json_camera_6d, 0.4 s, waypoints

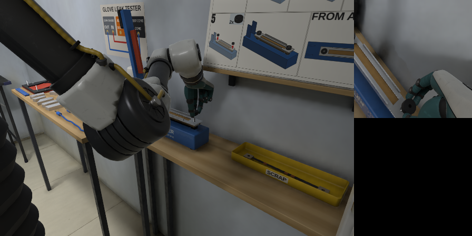R 58 -23 774, 3 91 42, 41 -39 82, 21, tips 15 28 124, 24 64 126, 6 63 124, -10 43 56, -22 42 51. Base. Camera 424, -3 -91 -41
{"arm": {"position": [0.058, -0.023, 0.774], "rotation": [-0.910, -0.147, 0.386, 0.412, -0.391, 0.823], "gripper": 0.021, "thumb": [0.015, 0.028, 0.124], "index": [0.024, 0.064, 0.126], "middle": [0.006, 0.063, 0.124], "ring": [-0.010, 0.043, 0.056], "little": [-0.022, 0.042, 0.051]}, "base": [0.000, 0.000, 0.000]}

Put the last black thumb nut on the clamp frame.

{"arm": {"position": [0.058, -0.011, 0.779], "rotation": [-0.912, -0.146, 0.384, 0.409, -0.391, 0.824], "gripper": 0.005, "thumb": [0.017, 0.038, 0.122], "index": [0.023, 0.055, 0.123], "middle": [0.006, 0.061, 0.123], "ring": [-0.011, 0.042, 0.056], "little": [-0.022, 0.042, 0.051]}, "base": [0.000, 0.000, 0.000]}
